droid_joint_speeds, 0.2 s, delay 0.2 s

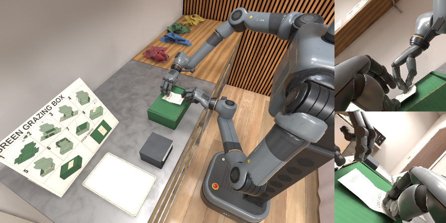R joints 77 42 -118 72 30 44 44, 587 1 888, 5 50 -87, 2 87 50, 0, tips 16 51 120, 24 54 125, 6 54 124, -13 52 121. L joints 8 31 -67 105 -74 -68 100, 470 13 913, 79 0 -62, -61 2 -79, 20, tips 17 -28 124, 25 -65 125, 6 -65 125, -13 -40 66. Torso joints 694. Base. Camera 259 657 1555, 30 -59 -75, -89 -45 -1

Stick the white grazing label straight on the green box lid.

[0.20, 0.33, 0.07, 0.53, -0.08, -0.21, 0.04, 1.00, 0.000, 0.000, 0.000, 0.000, 0.000, 0.000, 0.000, 0.000, 0.000, 0.000, 0.000, 0.000, -0.19, 0.85, 0.11, 0.59, 0.00, 0.16, 0.30, 0.48, 0.000, 0.055, 0.000, 0.005, -0.055, 0.000, 0.000, -0.055, 0.000, 0.000, 0.000, 0.000, 0.006, 0.000, 0.000, 0.00]
